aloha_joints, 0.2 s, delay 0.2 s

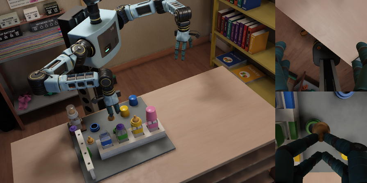R joints 59 99 -58 131 -86 88 73, 335 -369 135, 0 0 -100, -76 64 0, 5, tips 19 -11 130, 19 11 130, -19 7 130, -19 -4 130. L joints 105 21 -89 70 -79 100 -39, 539 91 254, 0 0 -100, 0 -100 0, 112, tips 19 66 131, 19 -66 131, -19 -66 131, -19 66 131. Torso joints 677. Base. Camera 1000 -1158 1107, -41 64 -64, 88 45 -11
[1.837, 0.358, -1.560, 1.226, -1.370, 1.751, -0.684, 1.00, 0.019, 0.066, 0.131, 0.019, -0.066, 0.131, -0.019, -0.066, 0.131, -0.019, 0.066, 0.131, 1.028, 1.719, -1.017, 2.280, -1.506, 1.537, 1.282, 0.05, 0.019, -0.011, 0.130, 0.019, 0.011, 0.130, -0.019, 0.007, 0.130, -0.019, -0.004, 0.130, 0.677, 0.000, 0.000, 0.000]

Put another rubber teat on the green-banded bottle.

[1.837, 0.360, -1.560, 1.228, -1.370, 1.751, -0.683, 1.00, 0.019, 0.066, 0.131, 0.019, -0.066, 0.131, -0.019, -0.066, 0.131, -0.019, 0.066, 0.131, 1.152, 1.420, -0.861, 1.824, -1.558, 1.876, 1.083, 0.00, 0.019, -0.005, 0.128, 0.019, 0.000, 0.126, -0.019, -0.004, 0.125, -0.019, 0.007, 0.125, 0.677, 0.000, 0.000, 0.000]
